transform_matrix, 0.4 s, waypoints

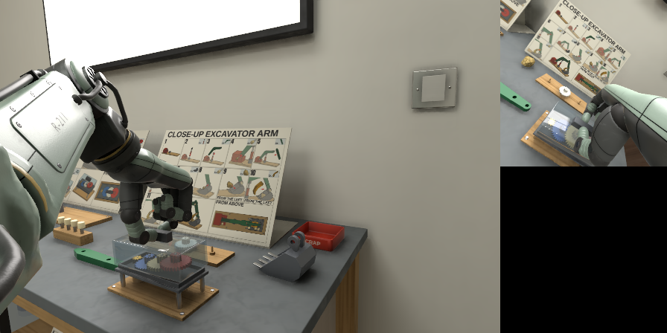R 394 300 94, 7 1 -100, 99 14 7, 1, tips 22 40 129, 25 67 131, 8 54 76, -13 51 68. Base. Camera 117 -130 280, 76 64 -14, 64 -77 -3
matrix: -0.143 0.988 0.065 0.394 0.990 0.143 0.011 0.300 0.001 0.066 -0.998 0.094; gripper: 0.001; thumb: 0.022 0.040 0.129; index: 0.025 0.067 0.131; middle: 0.008 0.054 0.076; ring: -0.013 0.051 0.068
base: 0.000 0.000 0.000

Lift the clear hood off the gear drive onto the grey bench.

matrix: -0.153 0.986 0.065 0.388 0.988 0.153 0.012 0.308 0.001 0.066 -0.998 0.144; gripper: 0.000; thumb: 0.024 0.052 0.123; index: 0.027 0.055 0.124
